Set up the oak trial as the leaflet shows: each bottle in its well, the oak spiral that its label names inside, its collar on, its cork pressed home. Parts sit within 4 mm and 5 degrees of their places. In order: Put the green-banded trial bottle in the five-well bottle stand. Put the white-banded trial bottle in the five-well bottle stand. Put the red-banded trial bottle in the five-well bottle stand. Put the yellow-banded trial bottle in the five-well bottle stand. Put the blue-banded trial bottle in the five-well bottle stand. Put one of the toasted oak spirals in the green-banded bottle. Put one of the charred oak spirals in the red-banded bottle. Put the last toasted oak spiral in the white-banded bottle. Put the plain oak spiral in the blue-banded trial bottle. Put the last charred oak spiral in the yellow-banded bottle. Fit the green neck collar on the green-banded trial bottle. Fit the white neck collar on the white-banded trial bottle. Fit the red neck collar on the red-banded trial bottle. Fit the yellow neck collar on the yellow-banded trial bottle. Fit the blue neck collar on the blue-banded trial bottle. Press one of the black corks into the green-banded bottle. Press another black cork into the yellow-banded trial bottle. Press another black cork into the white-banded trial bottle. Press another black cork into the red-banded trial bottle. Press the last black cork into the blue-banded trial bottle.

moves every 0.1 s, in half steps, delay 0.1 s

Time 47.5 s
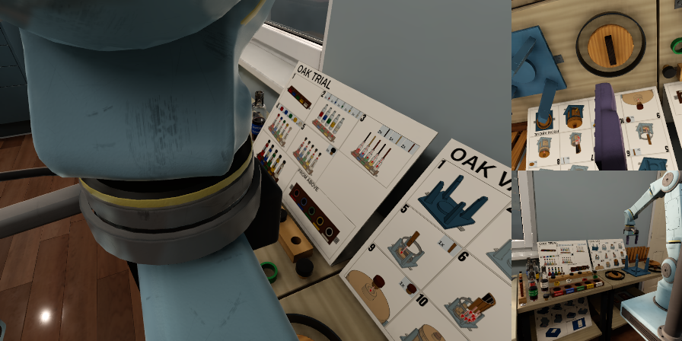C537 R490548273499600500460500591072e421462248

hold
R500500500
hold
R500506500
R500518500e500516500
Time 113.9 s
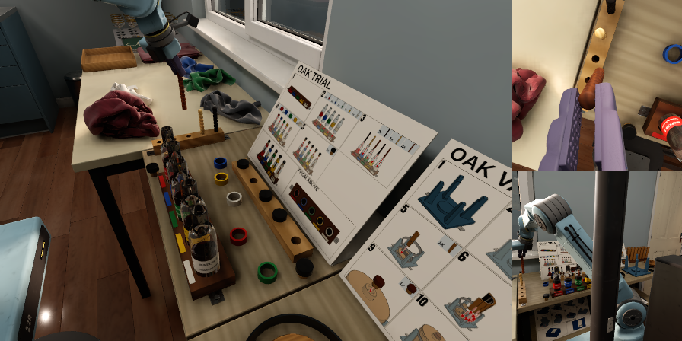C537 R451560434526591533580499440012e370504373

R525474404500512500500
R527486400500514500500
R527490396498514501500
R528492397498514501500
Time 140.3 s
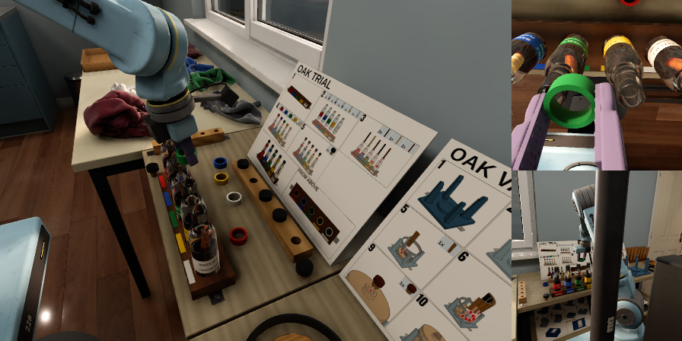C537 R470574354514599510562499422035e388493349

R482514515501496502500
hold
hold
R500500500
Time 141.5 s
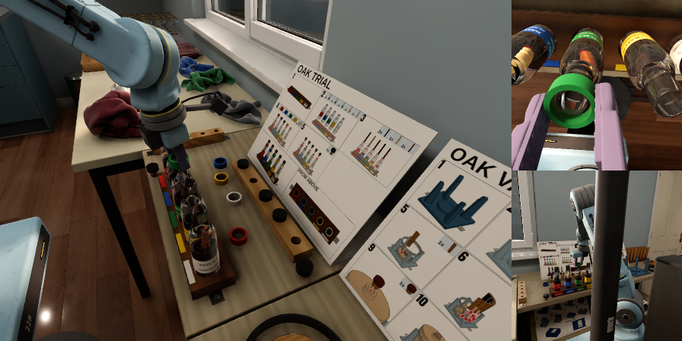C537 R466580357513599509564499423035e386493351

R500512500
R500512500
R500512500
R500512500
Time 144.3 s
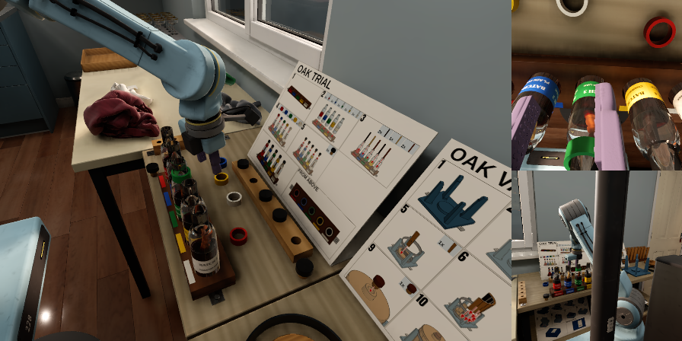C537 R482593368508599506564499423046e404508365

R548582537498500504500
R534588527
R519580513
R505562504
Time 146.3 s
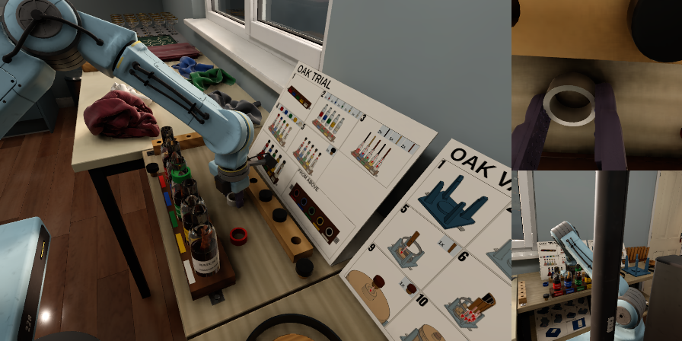C537 R489621375507600504565499424035e417526375

hold
hold
hold
R500474500
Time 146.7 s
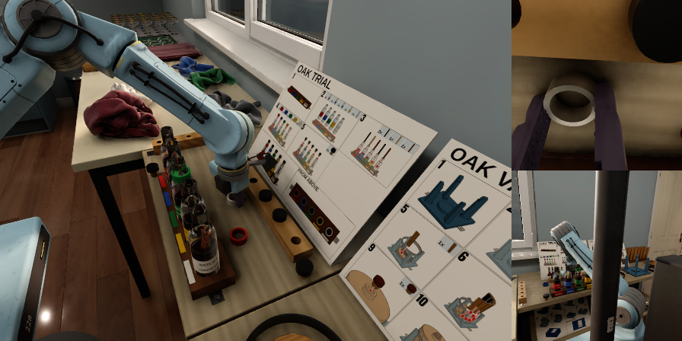C537 R489621375507600505565499424035e417526375

R500446500
R500418500
R500404500
R500394500
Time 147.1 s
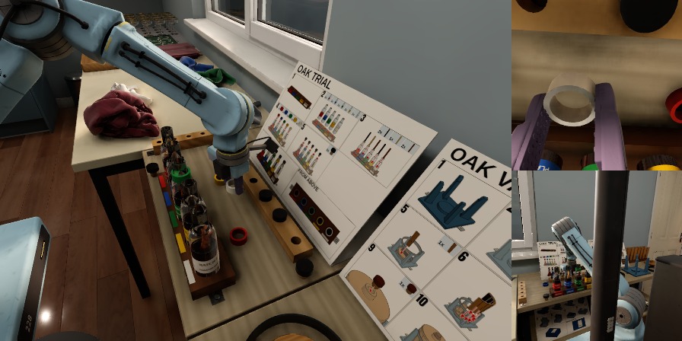C537 R489608375507600505565499424035e414521373

R500396497
R498400487500502500500
R494404470500504500500
R490424444500508500500
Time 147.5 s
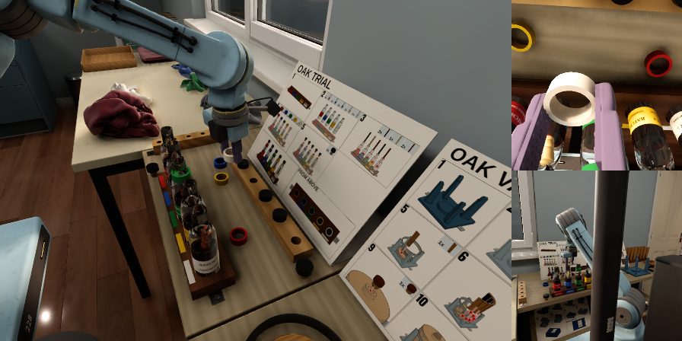C537 R489583372507600505564499423035e406510365

R486448422500512500500
R483470407498514501500
R481486401498516501500
R481496396500516500500
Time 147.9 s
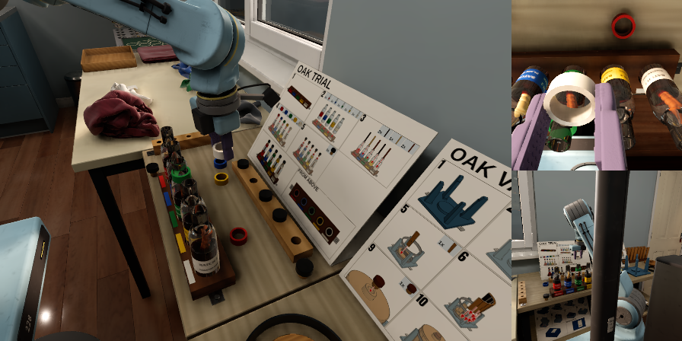C537 R486575356507600504557499418035e403504358

R479496395500516500500
R478496400498514501500
R481498403498514501500
R485508423500512500500
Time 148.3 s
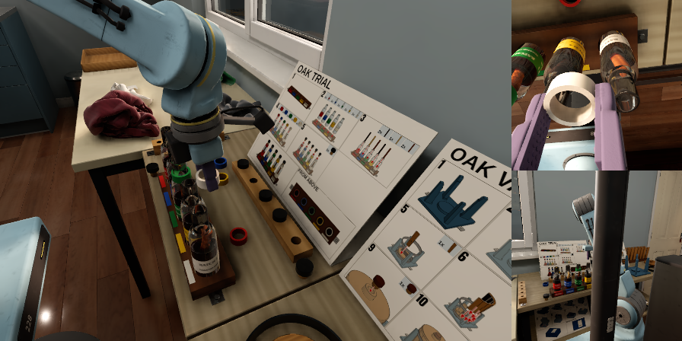C537 R481574333508600503547499412035e401498349

R491518453500508500500
R495514479
hold
R500500500
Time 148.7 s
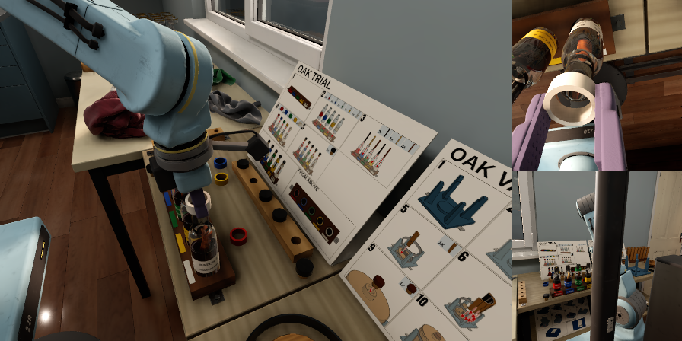C537 R479577324508600503543499410035e402497346

hold
hold
R500504500501500502500
R502508499
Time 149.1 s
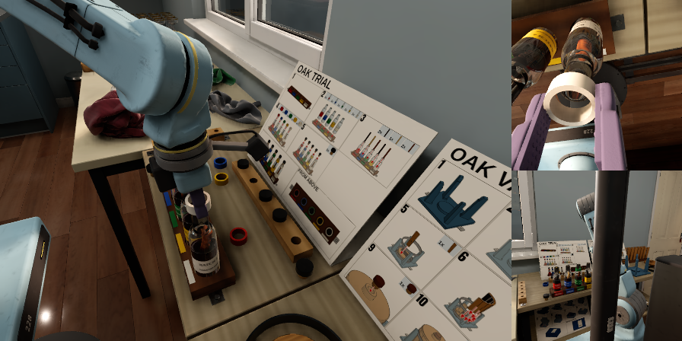C537 R479577324507600503543499410035e403497346

R502510499
R500510500
R498512501
R500500500
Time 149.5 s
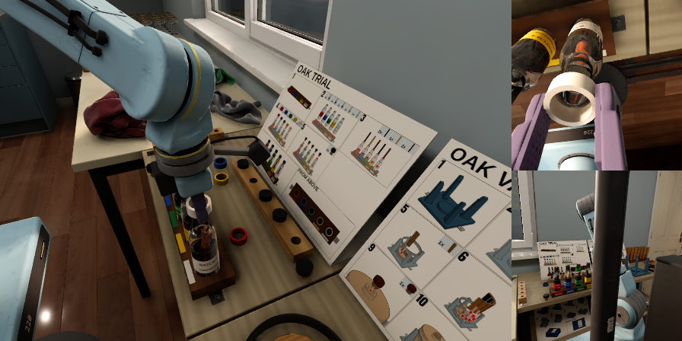C537 R480578324507600503543500410035e403498346

hold
hold
hold
hold
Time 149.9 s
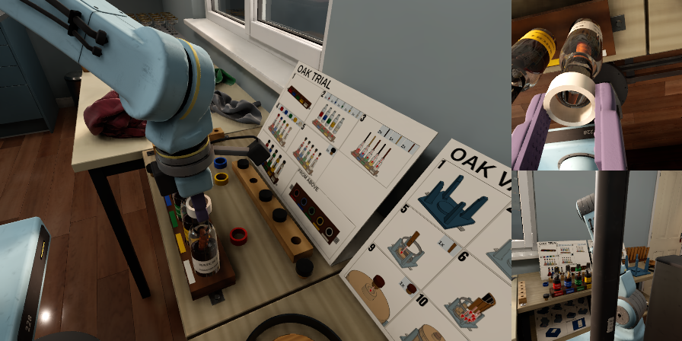C537 R480578324507600503543500410035e403498346

hold
hold
R500496500
R500492500
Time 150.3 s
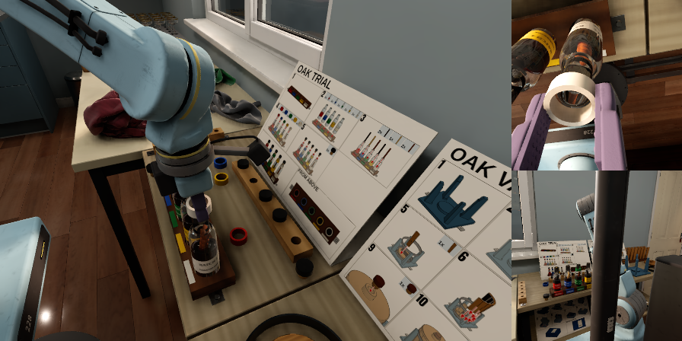C537 R480578324507600503543500410035e403498346

hold
hold
hold
hold
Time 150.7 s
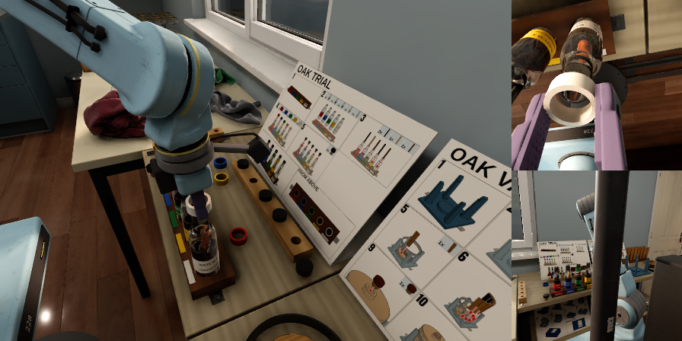C537 R480577324507600503543500410035e403497346

R498502501498500501500
R498506501
R498510501
R500512500
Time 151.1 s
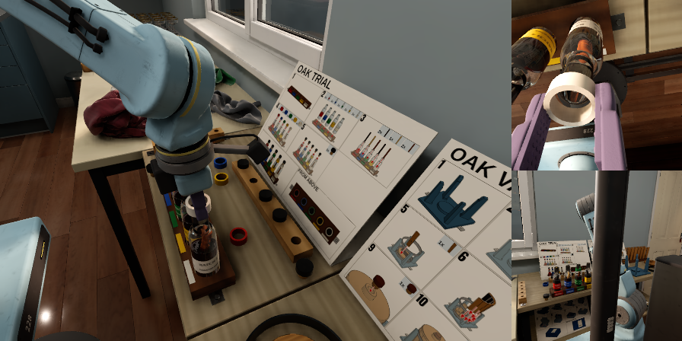C537 R479578324507600502543499410035e403498346

R500512500
R500512500
R500510500
R500510500
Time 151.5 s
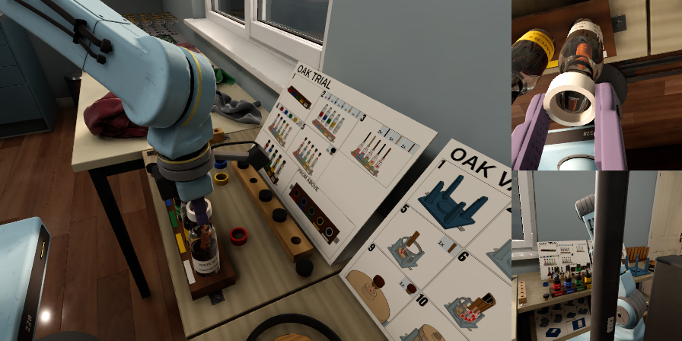C537 R479580324507600502543499410035e404498347

R500512500
R500512500
R500512500
R500510500
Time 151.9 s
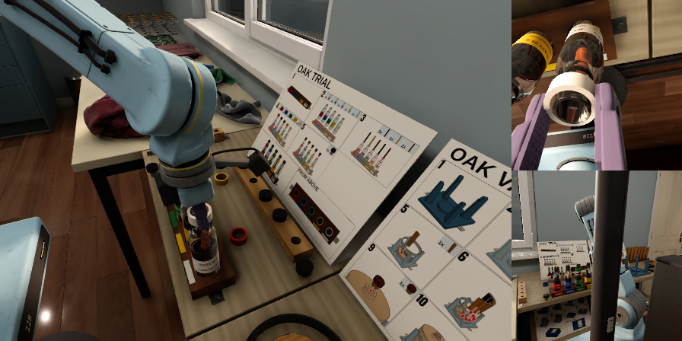C537 R479583324507600502543499410035e405499347

R500510500
R500512500
R500512500
R500512500
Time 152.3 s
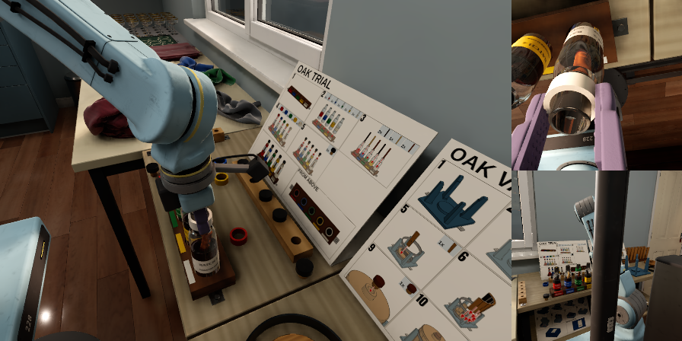C537 R479586324507600502543499410035e406500348

R500510500
R500510500
R500510500
hold
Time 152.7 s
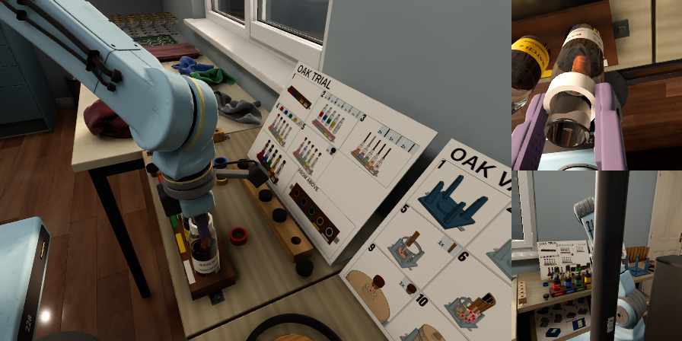C537 R479588324507600502543499410035e407500348

R500502500
R500500500
hold
hold
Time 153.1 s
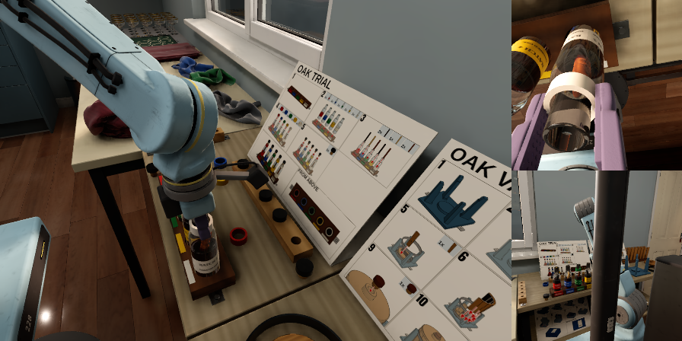C537 R479588324507600502543499410035e407501348

hold
hold
hold
R500500500500500500512
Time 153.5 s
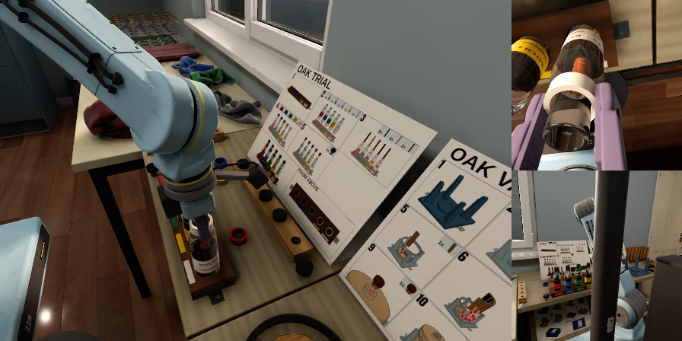C537 R479588324507600502543499410035e407501348

hold
hold
hold
hold
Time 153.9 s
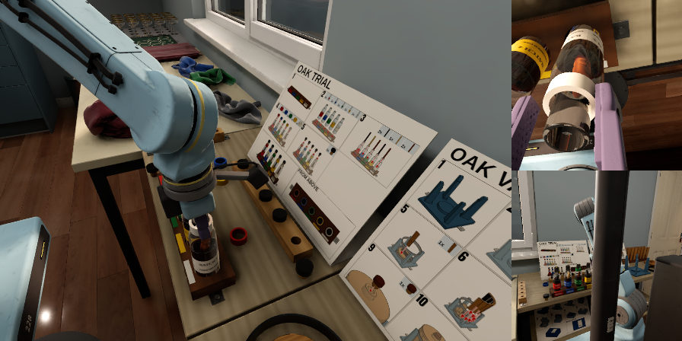C537 R479588324507600502543499410047e407501348

hold
R500474497
R504448499
R513434515498500501500
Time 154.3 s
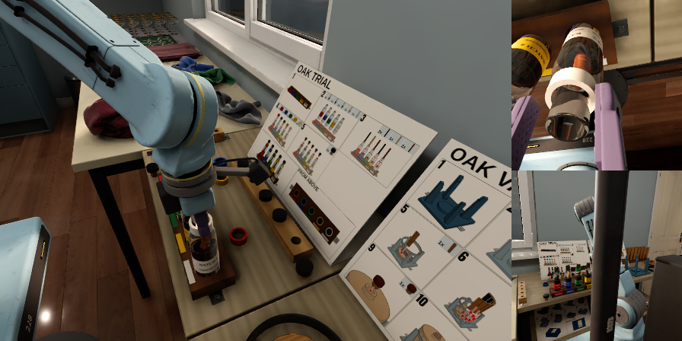C537 R480584324507600502543499410047e407500348

R525440536498500504500
R539472558497500507500
R546516573497500507500
R545556571497500507500
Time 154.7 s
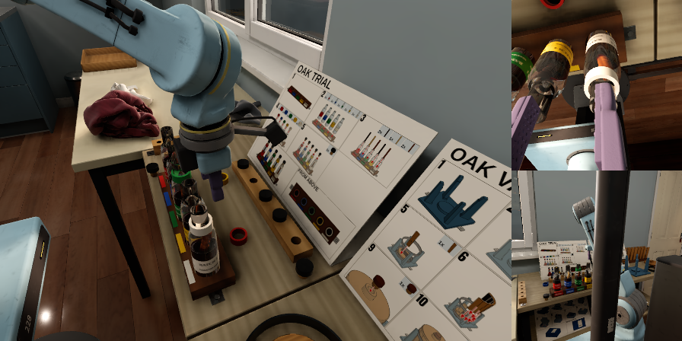C537 R487577335503600501543499409047e409504352

R535572556497500507500
R524588537
R515598521
R506602508500500500500
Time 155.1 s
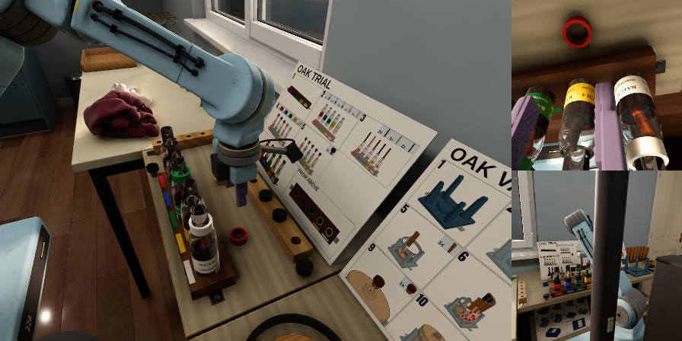C537 R493595344499600499542499409047e418515360

R501602502
R500584500
R499558498
R499532498
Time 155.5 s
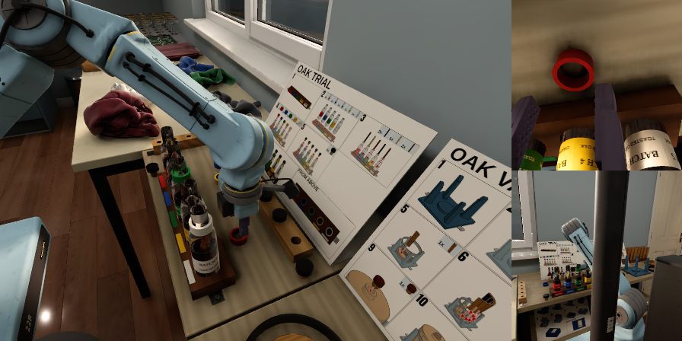C537 R493613344499600499542499409047e424523364

hold
R498500501
hold
hold
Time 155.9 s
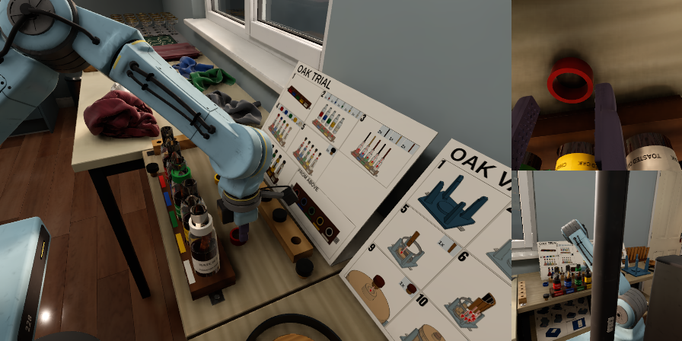C537 R493615344499600499542499409047e425524364

hold
R498512501
R498526501
R498530501
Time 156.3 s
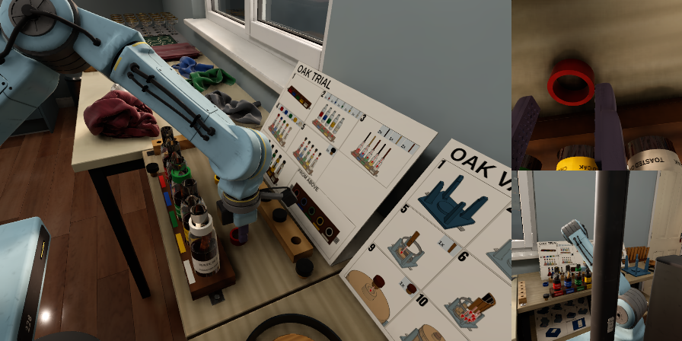C537 R493616344499600499542499409047e425524364

R498526501500500500460
R498516504500500500460
R500508503500500500460
R498500501500500500462
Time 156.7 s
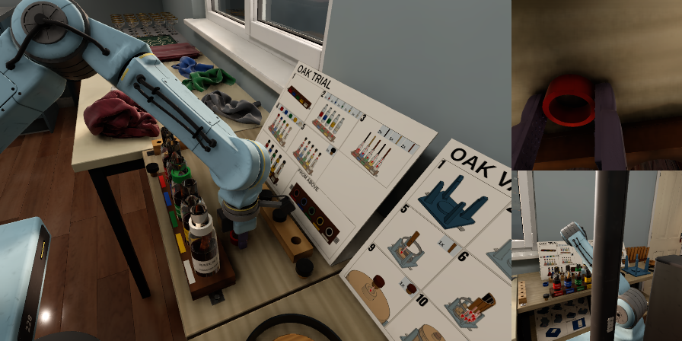C537 R492621345499600499542499409035e426527366

hold
R500500500
hold
hold
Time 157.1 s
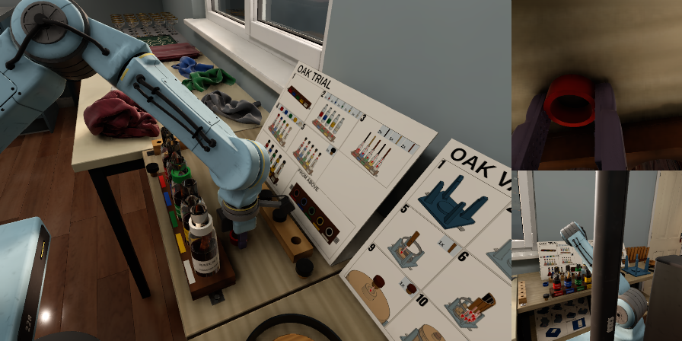C537 R492621345499600499542499409034e426527366

hold
R500476500
R500448500
R500420500
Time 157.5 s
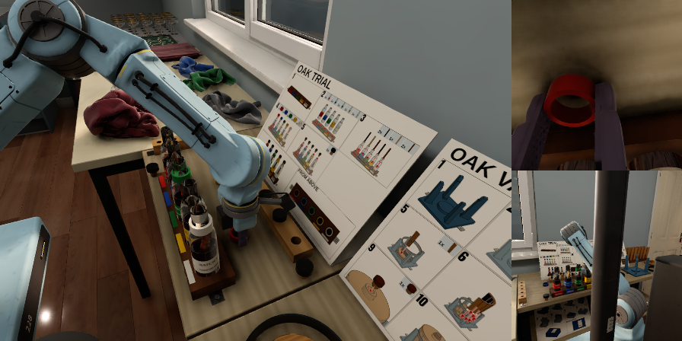C537 R492617345499600499542499409034e425526365

R501408502
R500400500
R498402501500500500500
R493402507500498500500
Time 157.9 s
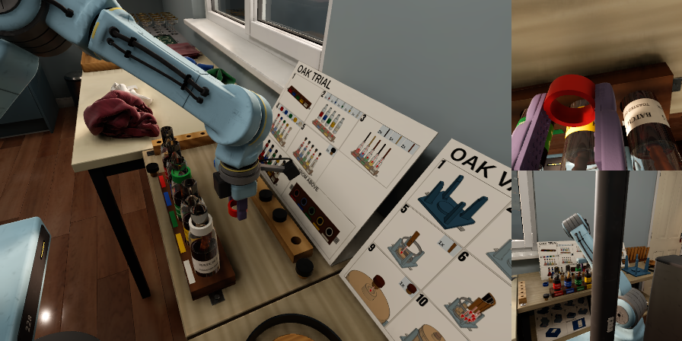C537 R492597345500600499542499409034e419517362

R485406518500494500500
R469422536500488500500
R452444553498482501500
R440464567498478501500
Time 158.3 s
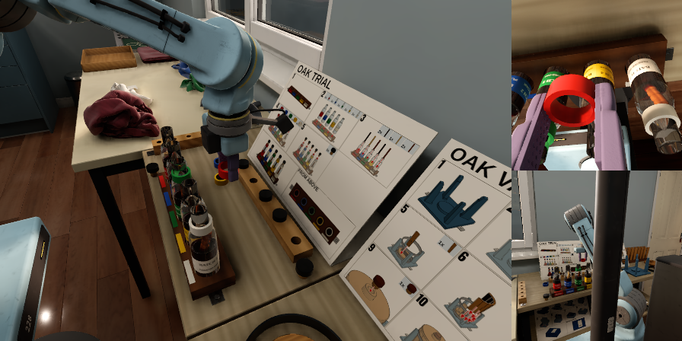C537 R486578353500600499550499413034e407506359

R433482572500476500500
R433494572500474500500
R434496573500474500500
R433496575500476500500
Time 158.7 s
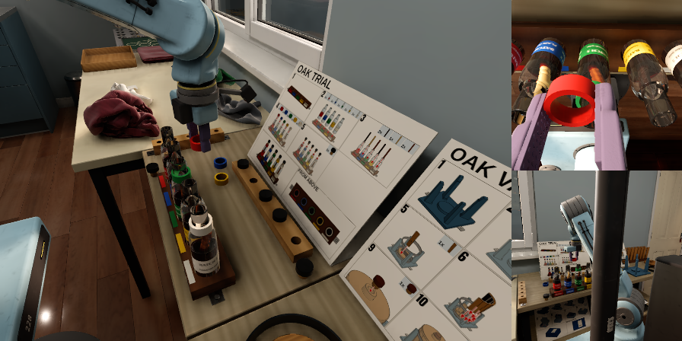C537 R473575367500600499564499423034e396502360

R433496575500476500500
R433498575500474503500
R436500572500476503500
R450510555500482500500
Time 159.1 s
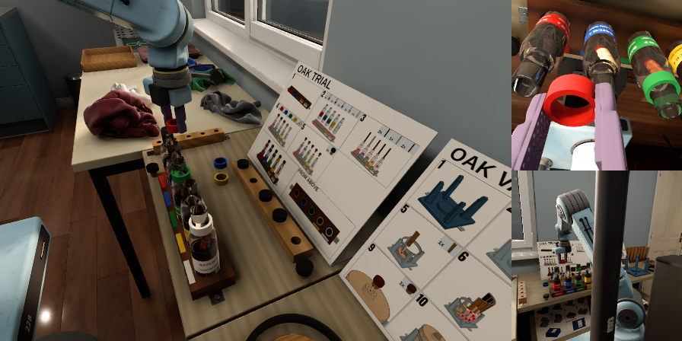C537 R458574383500600499577499437034e385498361

R469518532500488500500
R486514515
R495506506
hold
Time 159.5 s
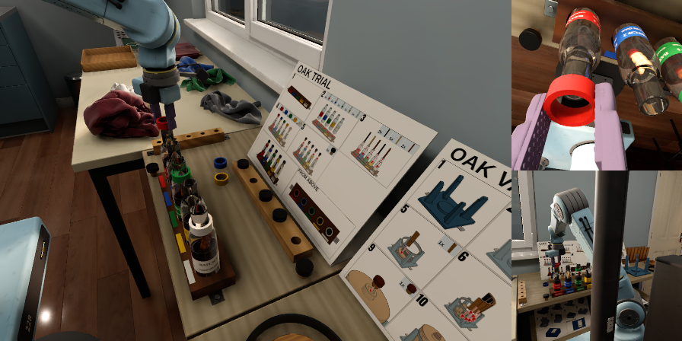C537 R452577389500600499582499443034e380498363

hold
hold
R502504499
R502508499
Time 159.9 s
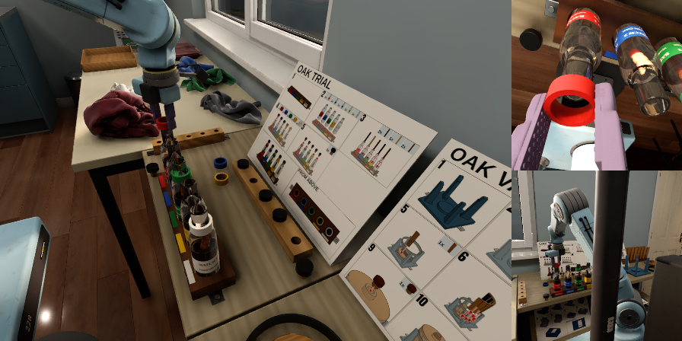C537 R452577389500600499582499442034e380498363

R500510500
R500512500
R500512500
R500512500
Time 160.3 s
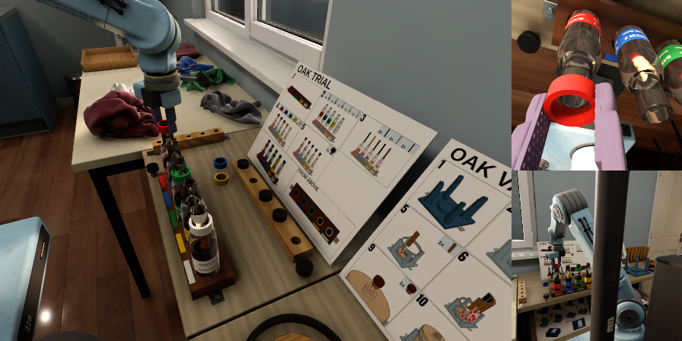C537 R453579389500600499582499442034e381499364

R500510500
R500510500
R500512500
R500512500
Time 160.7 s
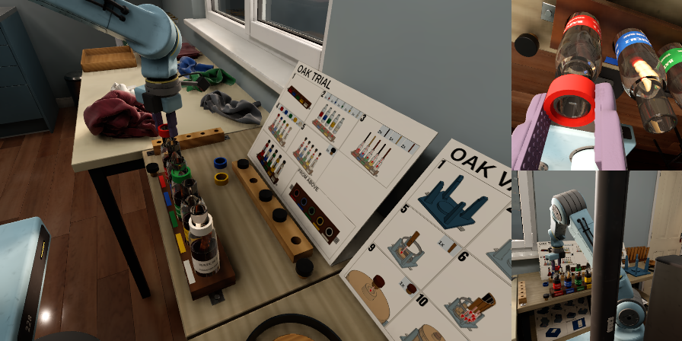C537 R453582389500600499582499442034e381499365

R500510500
R500510500
R500512500
R500512500
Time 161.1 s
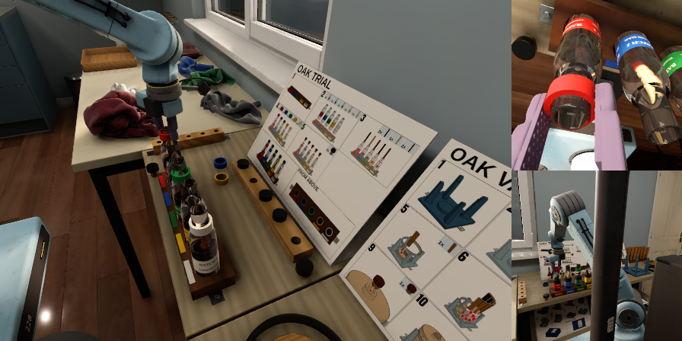C537 R453584389500600499582499442034e382500365

R500510500
R500512500
R500512500
R500512500
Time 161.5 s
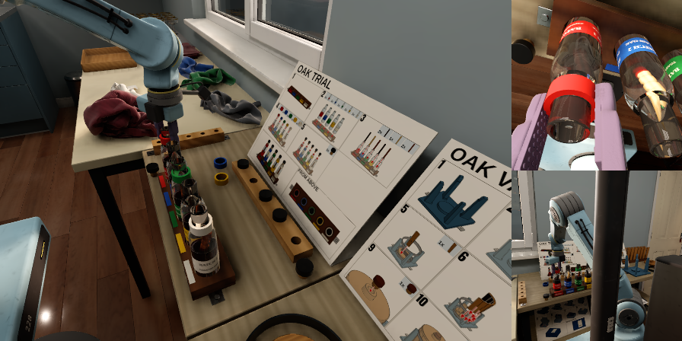C537 R453587389500600499582499442034e382501366

R500510500
R500506500
hold
hold
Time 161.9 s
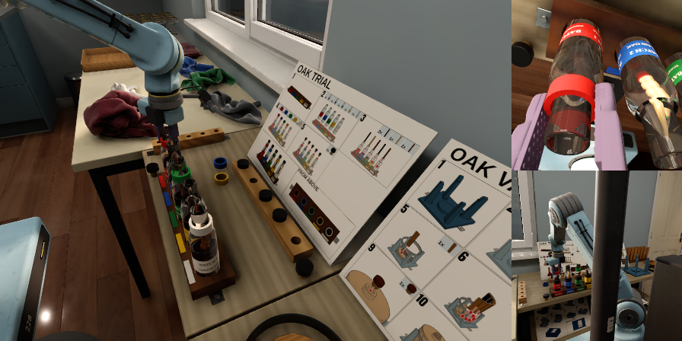C537 R453589389500600499582499442034e383502367

R500500500500498500512
hold
hold
hold
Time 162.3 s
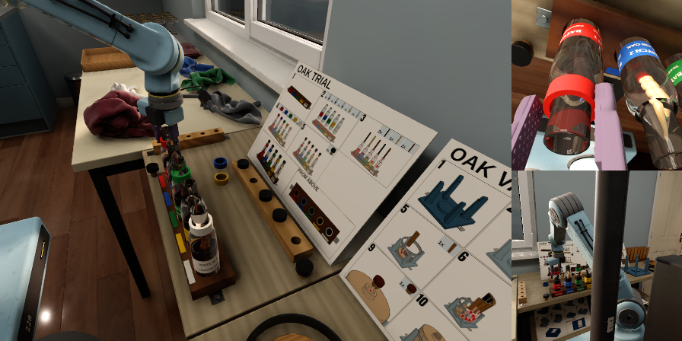C537 R452589389500600499582500443047e383501367

hold
hold
R503474498
R508446497
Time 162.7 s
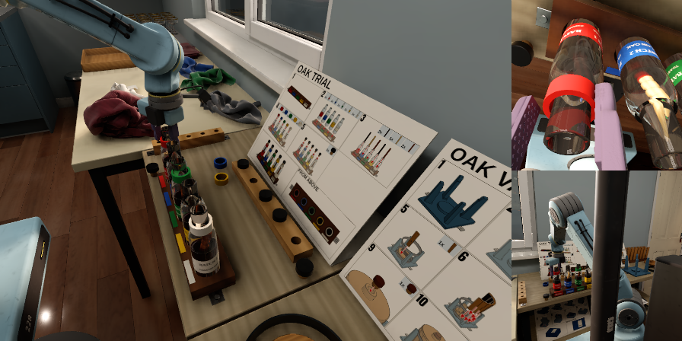C537 R453588389500600499582500443047e383501367

R528432502503500498500
R552438512507500495500
R579472518511500492500
R594512522513500491500
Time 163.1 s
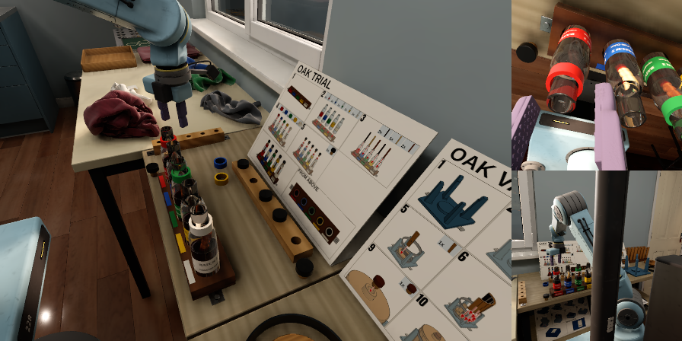C537 R461575390503600503582499443047e384500364

R591548521513500491500
R580568517511500492500
R555588512508500494500
R532600507507500495500
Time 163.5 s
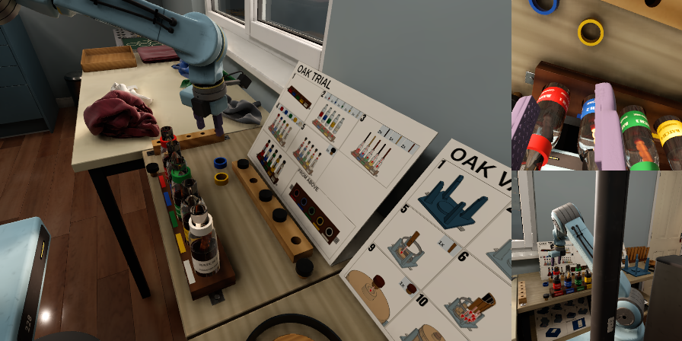C537 R480589395508599511582500443047e401511370

R512606504
R504606499
R500590500
R497566500
